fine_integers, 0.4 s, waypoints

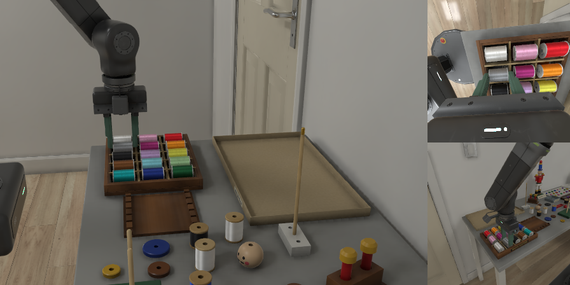R 390 75 46, 0 0 -100, 100 -4 0, 42. Base. Camera 357 -985 471, 20 90 -38, 98 -22 1
38979,7481,4637,22674,21698,-32,4241,0,0,0

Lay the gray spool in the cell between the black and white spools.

38930,7551,4440,22599,21779,-46,5741,7,-2,0
